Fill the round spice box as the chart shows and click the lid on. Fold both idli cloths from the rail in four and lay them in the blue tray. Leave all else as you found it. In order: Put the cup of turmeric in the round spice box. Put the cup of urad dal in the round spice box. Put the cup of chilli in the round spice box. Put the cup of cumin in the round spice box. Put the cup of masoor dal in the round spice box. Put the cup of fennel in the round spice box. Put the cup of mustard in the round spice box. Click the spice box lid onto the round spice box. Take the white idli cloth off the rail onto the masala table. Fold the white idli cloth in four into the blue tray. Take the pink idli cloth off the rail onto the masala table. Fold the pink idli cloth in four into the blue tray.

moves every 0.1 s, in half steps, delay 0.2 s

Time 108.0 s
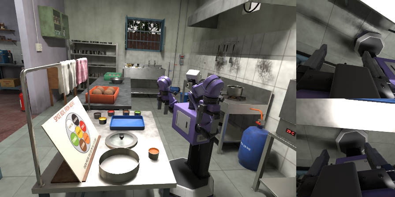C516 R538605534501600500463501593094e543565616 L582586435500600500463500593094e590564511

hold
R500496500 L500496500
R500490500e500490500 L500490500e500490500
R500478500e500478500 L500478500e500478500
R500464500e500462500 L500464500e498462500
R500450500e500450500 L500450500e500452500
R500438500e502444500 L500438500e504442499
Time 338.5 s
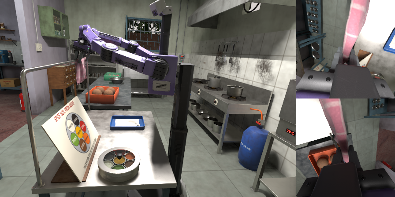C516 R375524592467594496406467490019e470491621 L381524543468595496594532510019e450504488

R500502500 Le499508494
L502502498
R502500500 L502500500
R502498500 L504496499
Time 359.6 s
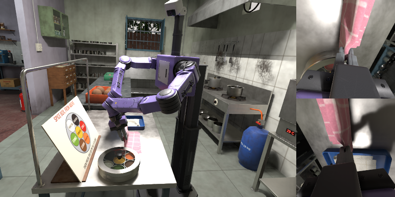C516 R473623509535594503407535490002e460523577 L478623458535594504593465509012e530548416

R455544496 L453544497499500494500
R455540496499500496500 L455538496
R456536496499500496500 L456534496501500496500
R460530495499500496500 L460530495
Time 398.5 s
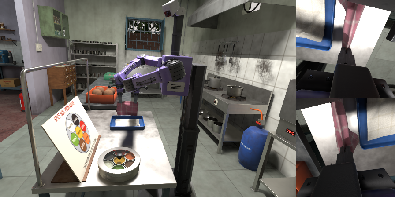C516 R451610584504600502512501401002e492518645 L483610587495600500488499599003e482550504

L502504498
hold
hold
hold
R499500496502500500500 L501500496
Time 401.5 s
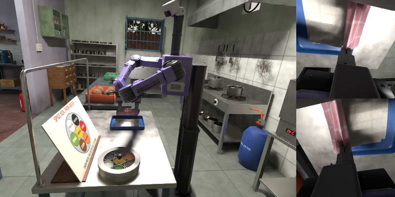C516 R455616559503599515512515402002e479521618 L488616563494599514488485598003e481557471

R504516467506500501500 L506516466508500498500
R504516467508500500500 L506518466508500498500
R502518467508500500500 L506518466508500500500
R502518467509500502500 L504520467508500500500
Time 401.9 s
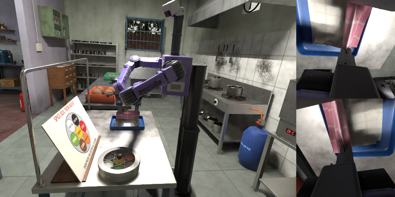C516 R456618553502598519512519402002e477522611 L488618557493598517489482598003e483559463

R502520467507500503500 L504520467508500500500
R502520469507500503500 L504520469
R502522469507500503500 L505520471506500501500
R503522471507500503500 L505522471506500501500
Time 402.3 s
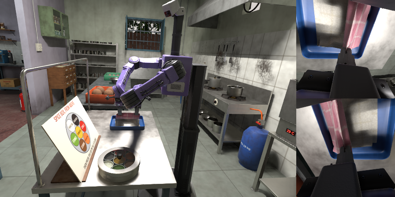C516 R457621547502597524511524403002e477524603 L489621551493597522489477597003e486560456

R503524471506498501500 L507524470508500500500e529510458
R503524471506498501500 L507526470e531510459
R503524471506498501500e507528460 L505526471506500501500e529508462
R503524473507500503500e509526460 L505524473506500501500
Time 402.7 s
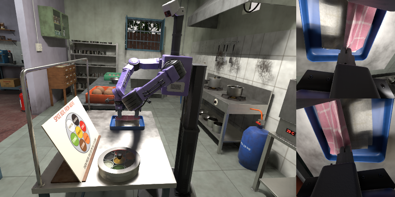C516 R457625543501596527511527404002e477527596 L490625546492596526489474596003e490560449

R503522473e507528464 L505522475506500501500
R503520475505500503500 L506522477506500501500
R502518477504500501500 L504520477506500499500
R500516480504500501500 L502518479504500499500
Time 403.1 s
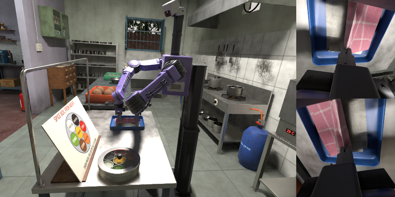C516 R458629538501595531511531405002e478531589 L490628542492595529489470595003e494561443

R501516482504500501500 L503516481504500499500
R501514484 L503514483
R501512485 L503512485504500499500
R502512487502500502500 L504510487
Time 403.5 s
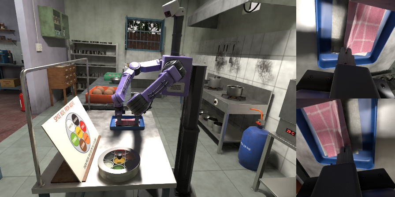C516 R458632535501594533511533406002e480535584 L490631539492595531489468594003e497562439

R500510488 L502510489
R500508490 L502508491502500500500
hold
hold
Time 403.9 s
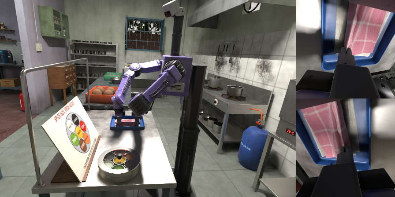C516 R459634533500594534511534407002e481537581 L491633536492594533489466593003e498561437

hold
hold
hold
R500500500500498500516 L502500500500500500515
hold
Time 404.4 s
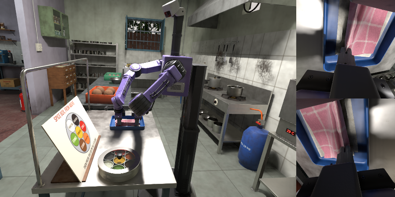C516 R459634532500594535511534407002e481537580 L491634536492594534489466593003e499561436

hold
hold
R500500500
R499500496 L500498498
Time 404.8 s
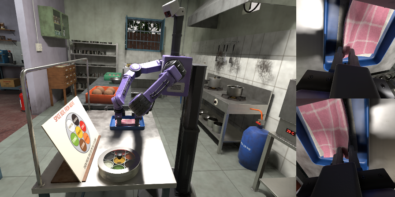C516 R459634532500594535511535407018e481537580 L491634536492594534489466593018e499561436

R500498492 L499498494
R502496487 L500496490
R501494485 L502494487
R501490485 L502492487500502500500
R502488487 L502490487
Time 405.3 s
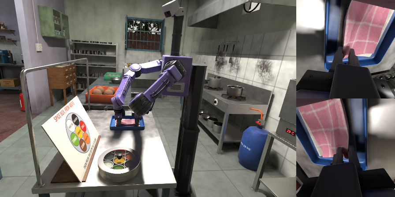C516 R459634531500594535512534407018e482537579 L491634535492594534489466593018e499561435

R502482487498500500500 L502484487
R502478489 L502478487498500498500
R502472489 L502472489
R502466491498500498500 L500466492496500499500
